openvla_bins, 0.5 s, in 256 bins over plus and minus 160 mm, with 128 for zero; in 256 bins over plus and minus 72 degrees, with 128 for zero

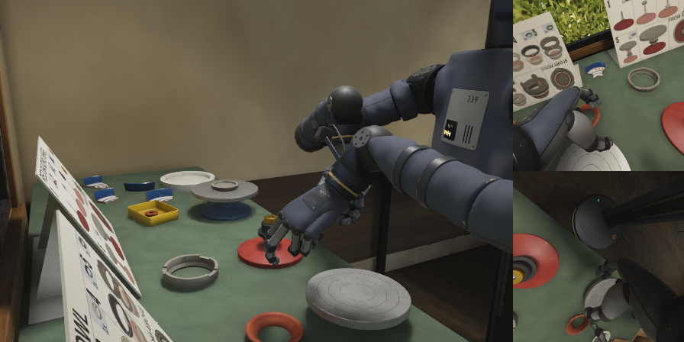R 154 77 870, -52 80 -29, 74 59 32, 68, tips 15 6 124, 24 89 125, 6 88 125, -10 40 66, -22 39 59. L 65 135 737, -11 81 57, 88 -19 44, 68, tips 15 -5 124, 24 -88 125, 6 -88 125, -10 -40 66, -22 -39 59. Base. Camera 434, 0 -97 -24

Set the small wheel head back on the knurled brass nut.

181 163 80 143 80 135 180 128 128 128 128 128 128 128 128 128 128 128 128 128 128 128 169 148 67 146 116 64 180 128 128 128 128 128 128 128 128 128 128 128 128 128 128 128 128 128 128
